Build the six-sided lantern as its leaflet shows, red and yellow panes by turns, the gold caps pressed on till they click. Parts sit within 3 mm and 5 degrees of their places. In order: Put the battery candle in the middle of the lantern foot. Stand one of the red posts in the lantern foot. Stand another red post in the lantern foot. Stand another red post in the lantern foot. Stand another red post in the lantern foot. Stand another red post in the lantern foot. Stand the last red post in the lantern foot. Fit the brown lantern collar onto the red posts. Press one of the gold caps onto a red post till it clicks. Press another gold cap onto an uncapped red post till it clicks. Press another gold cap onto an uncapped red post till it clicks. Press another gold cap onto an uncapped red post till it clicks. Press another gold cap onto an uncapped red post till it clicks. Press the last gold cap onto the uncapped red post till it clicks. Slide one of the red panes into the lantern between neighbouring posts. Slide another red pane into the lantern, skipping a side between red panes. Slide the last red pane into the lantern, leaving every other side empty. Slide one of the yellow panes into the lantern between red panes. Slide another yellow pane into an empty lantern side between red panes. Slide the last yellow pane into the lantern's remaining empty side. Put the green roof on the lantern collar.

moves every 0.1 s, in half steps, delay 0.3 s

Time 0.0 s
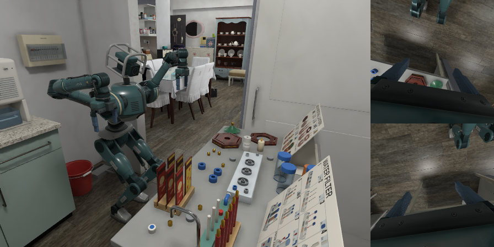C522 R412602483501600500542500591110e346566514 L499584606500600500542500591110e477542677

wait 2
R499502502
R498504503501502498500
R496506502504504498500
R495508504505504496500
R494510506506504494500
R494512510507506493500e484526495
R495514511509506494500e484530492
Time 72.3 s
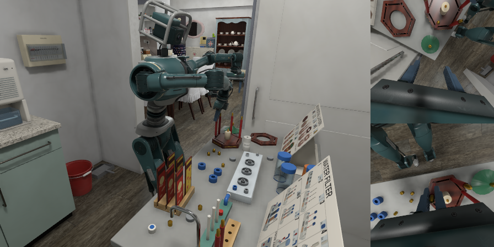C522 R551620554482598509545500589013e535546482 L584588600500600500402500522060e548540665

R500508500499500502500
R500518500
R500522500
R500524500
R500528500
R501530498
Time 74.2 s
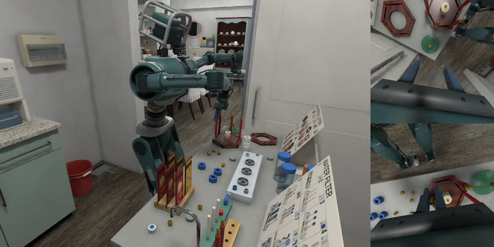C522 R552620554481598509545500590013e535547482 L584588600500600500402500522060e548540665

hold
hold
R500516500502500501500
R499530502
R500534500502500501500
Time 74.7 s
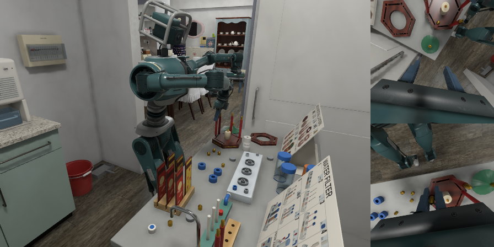C522 R552619554481598509545500590013e535547482 L584588600500600500402500522060e548540665

R500528500e500510500
R500516500
hold
R500500500
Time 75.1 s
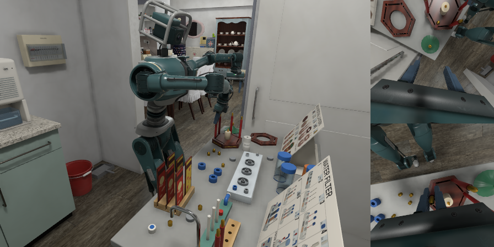C522 R552625554481598510545500590013e535550482 L584588600500600500402500522060e548540665

hold
R500502500
R500510500
R500516500
R500512500
hold
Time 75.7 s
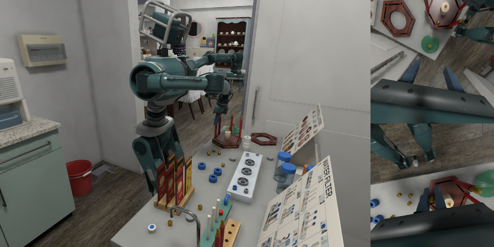C522 R551626554481598510545500590013e535551482 L584588600500600500402500522060e548540665

R500510500
hold
R500510500500500500517
hold
hold
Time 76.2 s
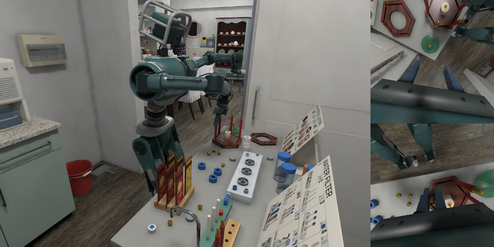C522 R551627554481598510545500590013e535551482 L584588600500600500402500522060e548540665

hold
R500496500
R500478500
R500458500
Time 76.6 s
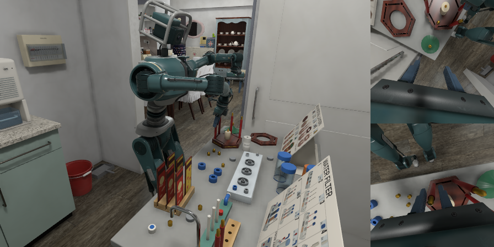C522 R552628554481598510545500590030e535552483 L584588600500600500402500522060e548540665

R500434500
R499420497e493450489
R499428490500504500500
R499444478499506497500
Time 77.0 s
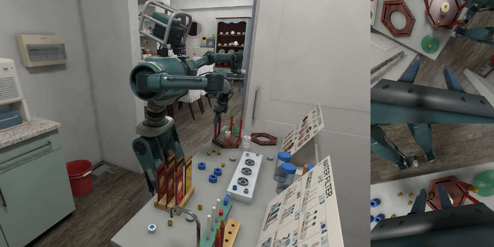C522 R551622554481598510545500590030e535550482 L584588600500600500402500522060e548540665

R496462450498512496500
R492474422497516493500
R490484399495520492500
R491490390494522491500
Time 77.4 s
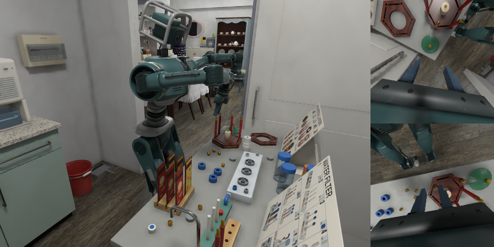C522 R551609551483598510547499588030e533541478 L584588600500600500402500522060e548540665

R491494383493522493500e443474410
R490496385493522493500
R490498385493522493500
R490500385491522492500
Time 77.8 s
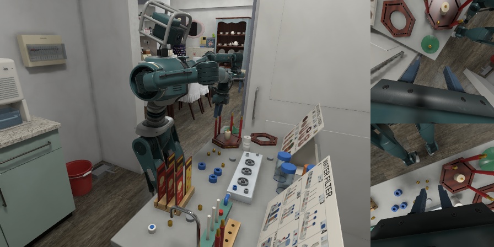C522 R549605530490599509560499580030e526536461 L584588600500600500402500522060e548540665

R489502382490522494500
R488500384492522495500e424494440
R490500385492522495500e421494445
R490500385490522494500
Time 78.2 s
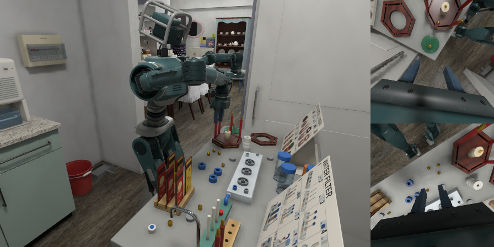C522 R547605506497600505572499570030e512533444 L584588600500600500402500522060e548540665

R489500382490524494500
R488500381490524494500
R488500384492522495500
R488500391490520496500e432510476
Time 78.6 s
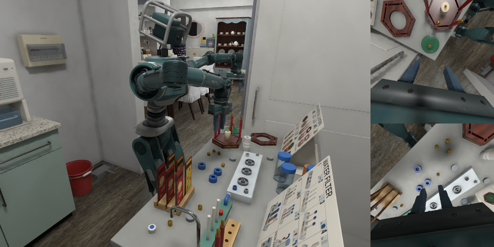C522 R545605482502600499582499557030e495533432 L584588600500600500402500522060e548540665

R493500429492514497500e460500489
Re486498496
R501500498
hold
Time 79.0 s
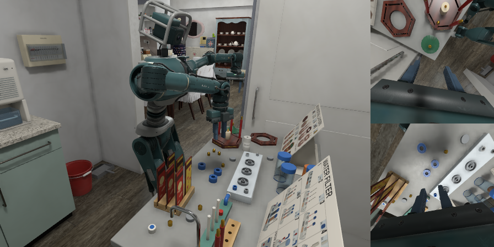C522 R542605459505600493590499544030e478536424 L584588600500600500402500522060e548540665

R500500493
R496500455496508500500
R491500409492518497500
R487500385490522496500
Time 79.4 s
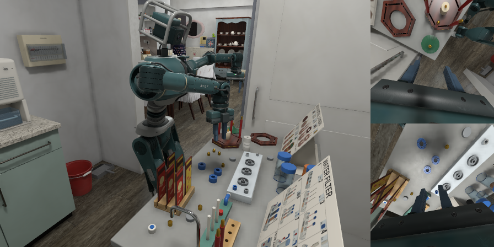C522 R542605457505600492590499543030e477535424 L584588600500600500402500522060e548540665

R486500380490524496500
R487500383490522496500e458510495
R487500383488522497500e464508496
R487498383488522497500e473510497
